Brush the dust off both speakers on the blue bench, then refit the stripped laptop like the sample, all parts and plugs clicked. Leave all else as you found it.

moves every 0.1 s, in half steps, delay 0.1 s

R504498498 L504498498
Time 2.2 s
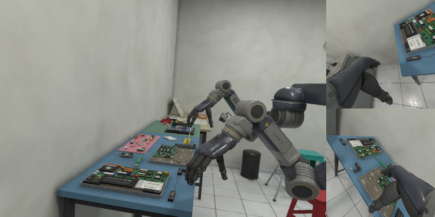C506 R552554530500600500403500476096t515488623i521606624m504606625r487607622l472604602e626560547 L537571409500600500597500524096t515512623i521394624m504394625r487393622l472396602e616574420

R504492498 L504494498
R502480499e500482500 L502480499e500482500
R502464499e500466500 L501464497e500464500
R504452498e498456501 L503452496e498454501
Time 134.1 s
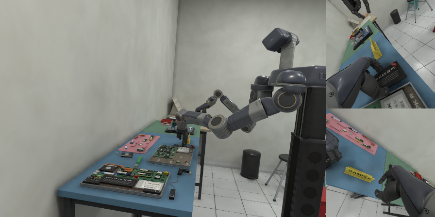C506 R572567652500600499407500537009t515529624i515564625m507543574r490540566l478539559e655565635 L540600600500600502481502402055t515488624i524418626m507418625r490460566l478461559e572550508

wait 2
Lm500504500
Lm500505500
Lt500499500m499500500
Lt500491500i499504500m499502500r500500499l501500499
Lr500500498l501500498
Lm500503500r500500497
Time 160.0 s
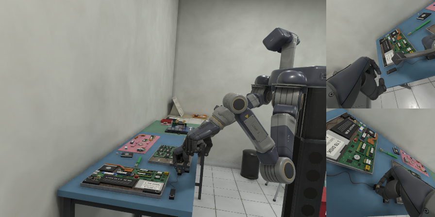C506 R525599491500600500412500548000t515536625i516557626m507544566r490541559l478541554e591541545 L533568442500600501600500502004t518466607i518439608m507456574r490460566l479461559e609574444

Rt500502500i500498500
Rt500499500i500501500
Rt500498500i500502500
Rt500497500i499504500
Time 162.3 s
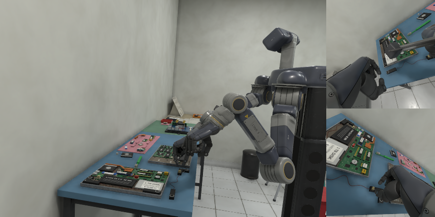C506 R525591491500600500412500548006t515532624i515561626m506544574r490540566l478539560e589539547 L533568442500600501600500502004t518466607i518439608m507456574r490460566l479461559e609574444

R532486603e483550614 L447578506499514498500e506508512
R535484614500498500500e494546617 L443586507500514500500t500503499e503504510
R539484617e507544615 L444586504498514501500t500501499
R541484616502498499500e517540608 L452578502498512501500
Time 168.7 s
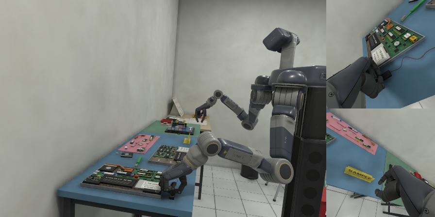C506 R572567652500600500407500537006t515532624i515561626m506544574r490540566l478539560e659561638 L514604442500600500599500485000t517459606i518441608m507456574r490460566l479461559e611578450

Lt500500499i500502499m500500498r500499498l500499499
L503502501t501499498i501503498m500500497r500500497l501500497
L504488503m500500497l501500497
L504472503m500500497r500500497l501499497
L503460505t500499500i500501500m500500497r500500497l500500498
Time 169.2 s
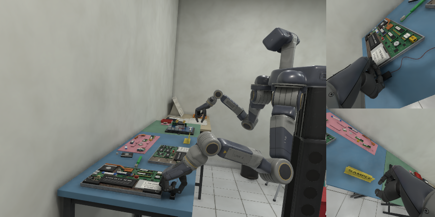C506 R572567652500600500407500537006t515532624i515561626m506544574r490540566l478539560e659561638 L514602442500600500599500485000t518458604i519444606m507456571r490460563l479461556e610578449

L504460507t499500502i499501502m499500503r500500503l500500504
L503472505t499499502i499502502
Li500503502
L502496499i500505500l500500501
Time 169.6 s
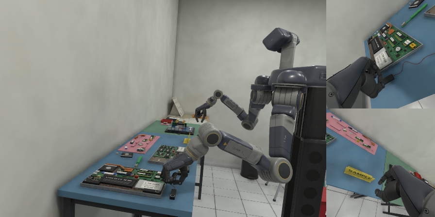C506 R572567652500600500407500537006t515532624i515561626m506544574r490540566l478539560e659561638 L515595443500600500599500485000t517458606i519445608m506457573r491460565l479461559e609577448

Lt501499499i501502499
Lt501495497i501504497m500500498r500500498l500500498
Lt501497498i501502498m500500497r500500497l500500497
Ll501500498
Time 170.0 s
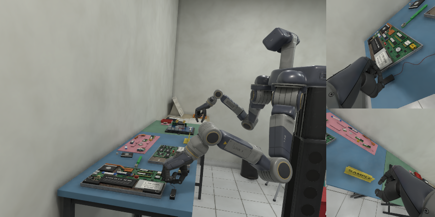C506 R572567652500600500407500537006t515532624i515561626m506544574r490540566l478539560e659561638 L515595443500600500599500485000t517457606i519446608m506457573r491460565l479461559e609577448

Lt500500499i500501499
Lt500506501i499494500m500500501r500500501l500500501
Lt500514501i498488500m500500502r500500502l500500502
Lt500515502i498487500m500500502
Lm500500502r499500502
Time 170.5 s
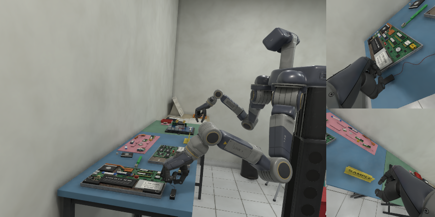C506 R572567652500600500407500537006t515532624i515561626m506544574r490540566l478539560e659561638 L515595443500600500599500485000t518463607i518441608m506457572r491460564l479461558e609577448

Lt500505499m500500502
Lr500499501
hold
L501498497
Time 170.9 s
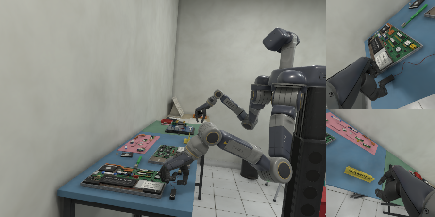C506 R572567652500600500407500537006t515532624i515561626m506544574r490540566l478539560e659561638 L515595443500600500599500485014t518474606i517432608m506457574r490460566l479461559e609577448

L501496493
L501498493
L499500494
L500500496
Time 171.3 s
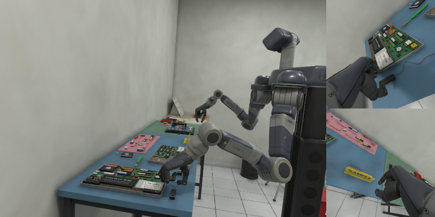C506 R572567652500600500407500537006t515532624i515561626m506544574r490540566l478539560e659561638 L514595442500600500599500485014t518474606i517432608m506457574r490460566l479461559e608576448

hold
hold
L502496499
L502480499
L503462501
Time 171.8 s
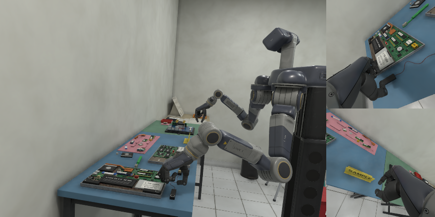C506 R572567652500600500407500537006t515532624i515561626m506544574r490540566l478539560e659561638 L514593442500600500599500485014t518474606i517432608m506457574r490460566l479461559e608576447

L503464501
L502476499
L502488499
hold
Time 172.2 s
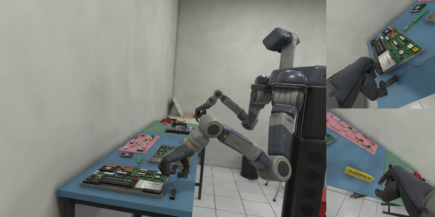C506 R572567652500600500407500537006t515532624i515561626m506544574r490540566l478539560e659561638 L514588442500600500599500485014t518474606i517432608m506457574r490460566l479461559e606574446

L502498499
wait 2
Lt500502504i499497506
Lt500512514i497485515
Lt500526518i498471516
Lt500532512i500468508
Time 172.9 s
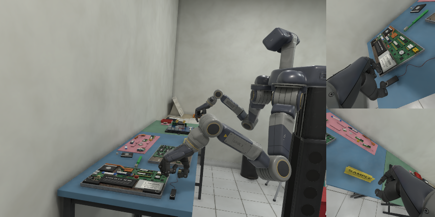C506 R572567652500600500407500537006t515532624i515561626m506544574r490540566l478539560e659561638 L514588442500600500599500485021t518477612i516427616m506457574r490460566l479461559e606574445

Lt498526503i501480501
Lt498514499i501492499
Lt498506499
hold
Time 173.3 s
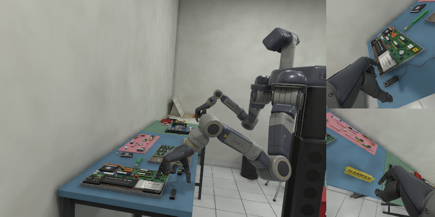C506 R572567652500600500407500537006t515532624i515561626m506544574r490540566l478539560e659561638 L514588442500600500599500485071t516511623i515395624m506457574r490460566l479461559e606574445

L502502499t500492501i500503501
L504512500t500488501i500511501
L506524499501504502500t500488501i500511501
L506520499t500488500i500513500
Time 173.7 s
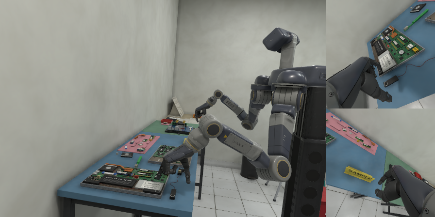C506 R572567652500600500407500537006t515532624i515561626m506544574r490540566l478539560e659561638 L514589442500600500599500485062t516505624i515399625m506457574r490460566l479461559e606575446

L504508500t500487500i500513500
L503502501t500487500i500513500
Lt500487500i500513500
Lt500489500i500512500
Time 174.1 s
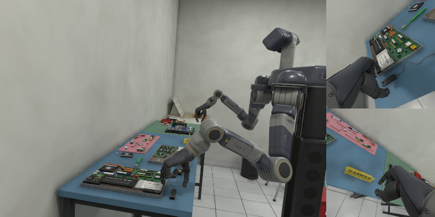C506 R572567652500600500407500537006t515532624i515561626m506544574r490540566l478539560e659561638 L515592442500600500599500483035t516488624i515419625m506457574r490460566l479461559e608576447

Lt500491500i500512500
Lt500492500i500507500
Lt500493500i500505500
Lt500497500i500503500
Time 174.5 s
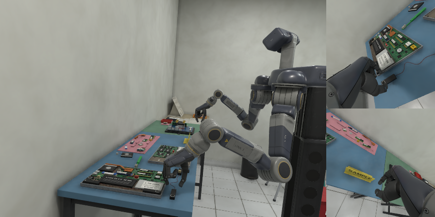C506 R572567652500600500407500537006t515532624i515561626m506544574r490540566l478539560e659561638 L515592442500600500599500483019t515478624i516430625m506457574r490460566l479461559e608576447

L502510499t499500500i500501500
L503528501t500496499i500506499m500500498r500500498l500500499
L503538501t499498500i499501500m500499500r499500500l500500501
L503534501t500496499i500503499m500500499r500500499l500500499
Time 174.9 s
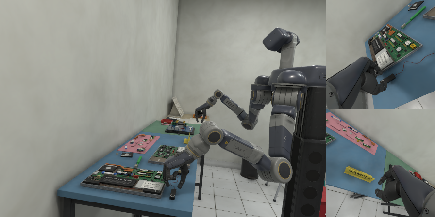C506 R572567652500600500407500537006t515532624i515561626m506544574r490540566l478539560e659561638 L515595442500600500599500483014t515474624i516433625m506457574r490460566l479461559e609577448

L502526499t500501500i500498500m500500501r500500501l500500501
L502514499t500501500i500499500
L502506499
hold
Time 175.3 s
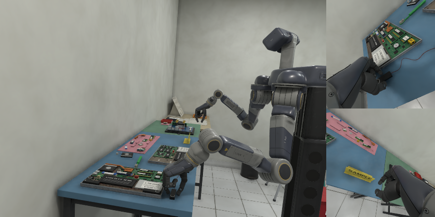C506 R572567652500600500407500537006t515532624i515561626m506544574r490540566l478539560e659561638 L515601442500600500599500483012t515472624i516434625m506457574r490460566l479461560e611578450

hold
Lt500497500i500502500l500500499
Lt501493499i501506499m500500497r500500497l500500497
Ll501500497
L502500499t500503500i499498500m500500501r500500501l500500501
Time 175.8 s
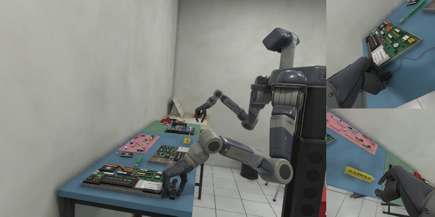C506 R572567652500600500407500537006t515532624i515561626m506544574r490540566l478539560e659561638 L515601442500600500599500483007t515469624i516437625m506457572r490460565l478461558e611578450

L502502499r500500502l500500502
Lt499506501i498495501
hold
hold
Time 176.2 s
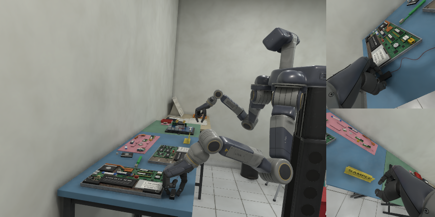C506 R572567652500600500407500537006t515532624i515561626m506544574r490540566l478539560e659561638 L515601442499600500599501483011t515472624i515435625m506457574r490460566l478461559e611578450

L502502499499500498500t500503501
Li500497501
hold
Lt500494500i500505500
Li500506500
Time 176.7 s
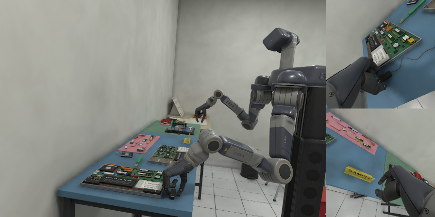C506 R572567652500600500407500537006t515532624i515561626m506544574r490540566l478539560e659561638 L515601442500600500599500483014t515474625i515434626m506457574r490460566l478461559e610578450

Lt500493500i500507500
Lt500494499i501508499
Lt500494499i501509499
Lt500497499i501506498
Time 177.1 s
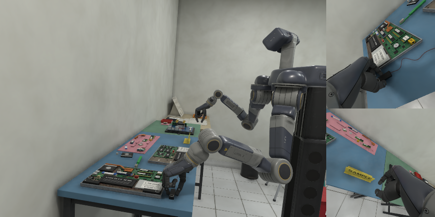C506 R572567652500600500407500537006t515532624i515561626m506544574r490540566l478539560e659561638 L515601442500600500599500483006t515468625i515437627m506457574r490460566l478461559e610578450

Lt501494498i502510497m500500499r500500499l501500499
Lt501490497i502513496m500500497r500500497l501500497
L503496501t501489497
L504480503m500500497r500500497l501500497
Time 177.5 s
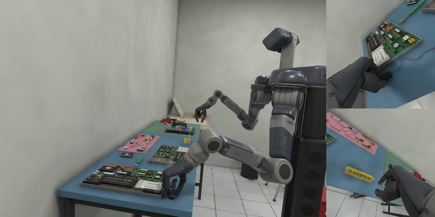C506 R572567652500600500407500537006t515532624i515561626m506544574r490540566l478539560e659561638 L515601442500600500599500483005t515467624i515439626m506456573r490460565l479461558e610578450

L503464505m500500497r500500497l501500498
L504458507m500500497l500500498
L503464505m500500497r500500497l500500498
L501482502
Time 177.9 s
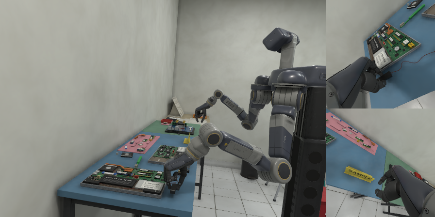C506 R572567652500600500407500537006t515532624i515561626m506544574r490540566l478539560e659561638 L515595443500600500599500483005t515467625i515439626m506456569r491460561l479461555e609577449

L502494499m500500497r500500497l500499498
L502498499
hold
Li502511497m500500497r499499499l500499499
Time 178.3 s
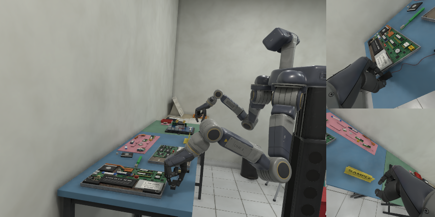C506 R572567652500600500407500537006t515532624i515561626m506544574r490540566l478539560e659561638 L515593444500600500599500483005t515467625i515439626m506456566r491460558l479460553e608576448

hold
L499486512500504500500
L494464537500510500500m500499499r500499499l500499499e479486486
L489446557500516500500
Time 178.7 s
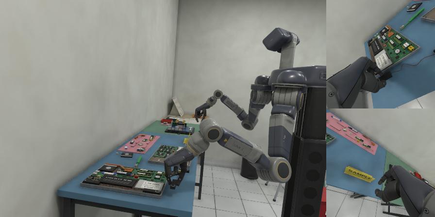C506 R572567652500600500407500537006t515532624i515561626m506544574r490540566l478539560e659561638 L515591445500600500598500482005t515467625i516439626m507456564r490459557l478459552e607576448

L486438565502520499500
L483438569502522499500t502489497r500498499
L483442573500524500500
L483456578501526502500
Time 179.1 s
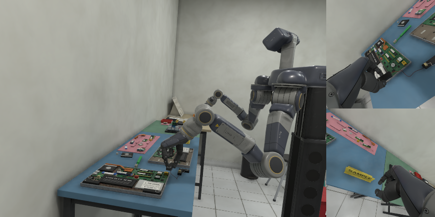C506 R572567652500600500407500537006t515532624i515561626m506544574r490540566l478539560e659561638 L511579459501600500595499468005t515467625i516439626m507455563r490458556l478458551e598571445

L481476586503528501500
L481496590502528499500
L481514590502526499500
L482528585501522502500e478494522
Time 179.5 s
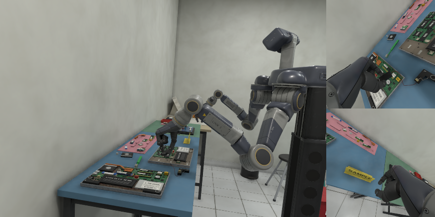C506 R572567652500600500407500537006t515532624i515561626m506544574r490540566l478539560e659561638 L507573477501600500586499449005t516467625i516439626m507455563r490457556l478458551e589566447

L484540580501520502500
L489546566501516502500
L492550551500510500500
L495548534
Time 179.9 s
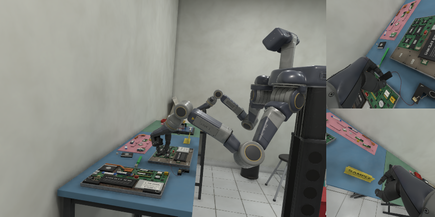C506 R572567652500600500407500537006t515532624i515561626m506544574r490540566l478539560e659561638 L502582495501600500577500437005t516467625i516439626m507455563r490457556l478458551e585565453

L498548523
L500546518501500502500
L500546518
L498538514
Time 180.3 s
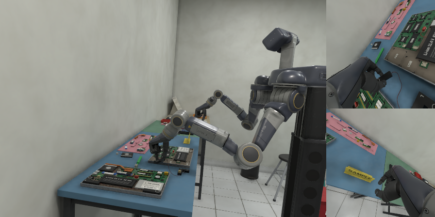C506 R572567652500600500407500537006t515532624i515561626m506544574r490540566l478539560e659561638 L501592502501600500576499435005t516467625i516439626m507455563r490457556l478458551e586568456

L500526509
L500514504
L501506502
hold
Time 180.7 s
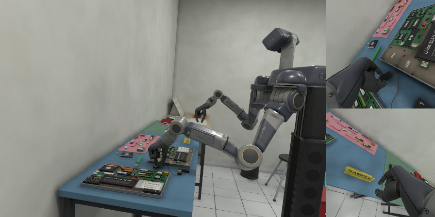C506 R572567652500600500407500537006t515532624i515561626m506544574r490540566l478539560e659561638 L501599504501600500576499435005t516467625i516439626m507455563r490457556l478458551e587570458

hold
hold
L501504497503500501500
L503508496504502503500
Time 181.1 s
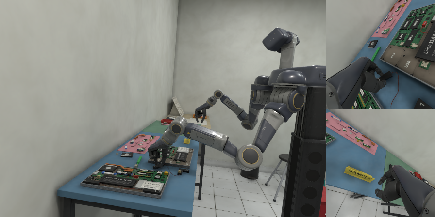C506 R572567652500600500407500537006t515532624i515561626m506544574r490540566l478539560e659561638 L501599504501600501576500435005t516467625i516439626m507455563r490457556l478458551e587570458

L503506496
L502502499501500502500
hold
L502500499
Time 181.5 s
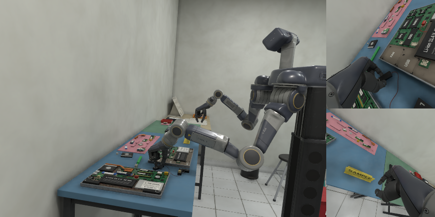C506 R572567652500600500407500537006t515532624i515561626m506544574r490540566l478539560e659561638 L501601504499600502576502435005t516467625i516439626m507455563r490457556l478458551e589571458

hold
hold
Lt501492498i501508498
Lt500497499i500503499
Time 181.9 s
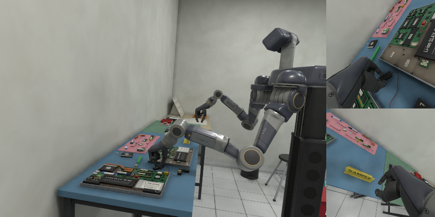C506 R572567652500600500407500537006t515532624i515561626m506544574r490540566l478539560e659561638 L501601504499600502576502435005t516467625i516439626m507455563r490457556l478458551e589571458

Lt500501500i500499500
Lt500502500i500498500
Lt500503500i500497500
Lt500504500i499496500
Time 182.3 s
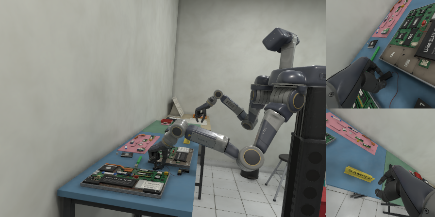C506 R572567652500600500407500537006t515532624i515561626m506544574r490540566l478539560e659561638 L501601504499600502576502435009t515470625i516437626m507455563r490457556l478458551e589571458

Lt500502500m500500502r500501501l500501501
Li500499499m500499504r500501502
Lt500499500i500501499m500500505r500502506l501502505
Lm500501506r500501504l501501503
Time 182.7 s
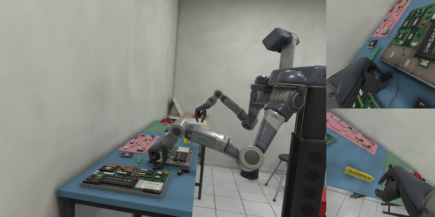C506 R572567652500600500407500537006t515532624i515561626m506544574r490540566l478539560e659561638 L501601504499600502576502435012t515472625i515434626m507455566r490458557l478459552e589571458

L502496499i500501500m500501504r500503504l500501503
L502478499r500502504l500501504
L502460499m500500502
L502454499l501500503
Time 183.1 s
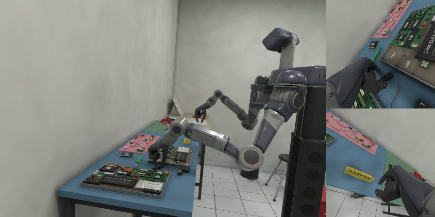C506 R572567652500600500407500537006t515532624i515561626m506544574r490540566l478539560e659561638 L501598504499600502576502435011t515471625i515435626m507456570r490461563l478461557e588570458

L502456499m499500502r500499501
L501470497m499500502r500499501
L502488499r500499501l500500501
L502496499m500500502
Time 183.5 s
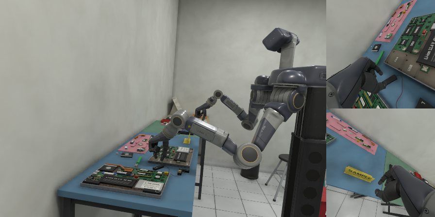C506 R572567652500600500407500537006t515532624i515561626m506544574r490540566l478539560e659561638 L501590504499600502576502435011t515471625i515435626m506456573r490460565l479461559e586568457

hold
hold
hold
B500504500
B500515500
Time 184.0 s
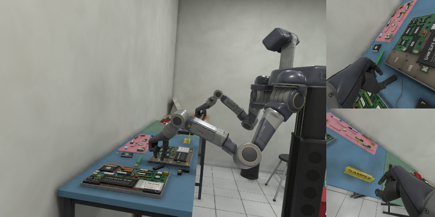C506 R572567652500600500407500537006t515532624i515561626m506544574r490540566l478539560e659561638 L501590504499600502576502435011t515471625i515435626m506456574r490460566l479461560e585568457

B501531500
B501544500
B501552500
B501554500
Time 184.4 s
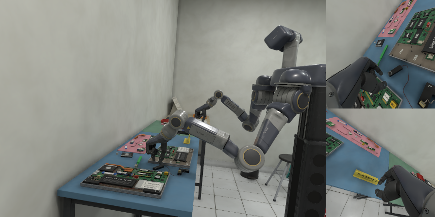C506 R569567638500600500407500537006t515532624i515561626m506544574r490540566l478539560e657561626 L498590490499600502576502435011t515471625i515435626m506456574r490460566l479461560e583568446

B501550500
B500540500
B500526500
B500510500
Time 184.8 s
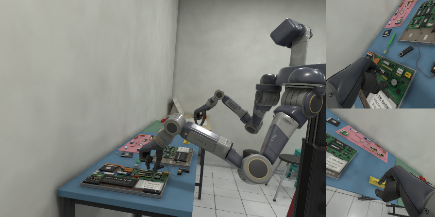C506 R565566615500600501407500537006t515532624i515561626m506544574r490540566l478539560e652561602 L493590468499600503576502435011t515471625i515435626m506456574r490460566l479461560e578568422

hold
hold
hold
hold
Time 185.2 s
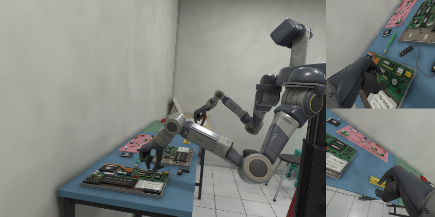C506 R565567618500600500407500538006t515532624i515561626m506544574r490540566l478539560e652561602 L494590470499600502576502435011t515471625i515435626m506456574r490460566l479461560e578568422

hold
hold
hold
hold
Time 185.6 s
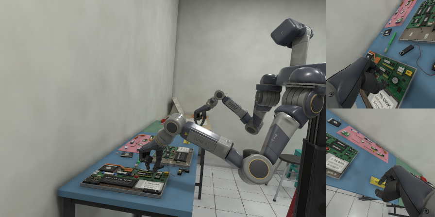C506 R565567616500600500407500537006t515532624i515561626m506544574r490540566l478539560e652561602 L493590468499600502576502435011t515471625i515435626m506456574r490460566l479461560e578568422

R492506462500484500500t500497500i500504499
R479514419500466500500t500494500i500507499
R470520392500454500500
R467522382500450500500e477510494
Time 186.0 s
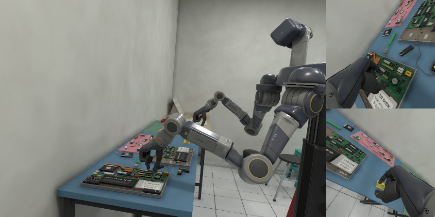C506 R562569605500600500402500521012t515528624i516566625m506544574r490540566l478539560e651563601 L494590469499600502576502435011t515471625i515435626m506456574r490460566l479461560e578568422

R468522379500448500500e471506497
R468522379498448501500e462506497
R467524378498448501500e456504498
R466524380501448502500e448500499
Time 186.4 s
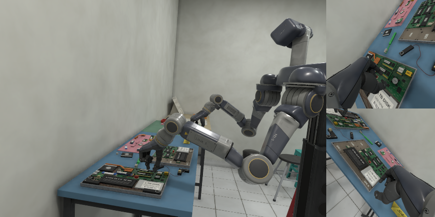C506 R555575578500600500402500481015t515526624i516568625m506544574r490540566l478539560e644565600 L493590469499600502576502435011t515471625i515435626m506456574r490460566l479461560e578568422

R466522380499448503500e439498499
R468522379498448501500e430494499
R468522379500450500500e423490494
R466522380500450500500e416486489
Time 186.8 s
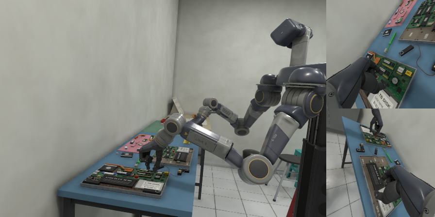C506 R547581548500600501419501441015t515526624i516568625m506544574r490540566l478539560e627564599 L493590469499600502576502435011t515471625i515435626m506456574r490460566l479461560e578568422

R466524380498448501500e412484482
R467524382498448501500e408482473
R467522382499448503500e404480461
R467522382499450503500e405476449
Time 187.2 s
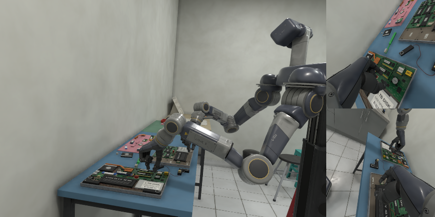C506 R540586522500600501449501414015t515526624i516568625m506544574r490540566l478539560e606559593 L493590469499600502576502435011t515471625i515435626m506456574r490460566l479461560e578568422

R468524388498454501500e412476441
R473526402498458501500e426480439
R482520437498472501500
R491512473499488503500
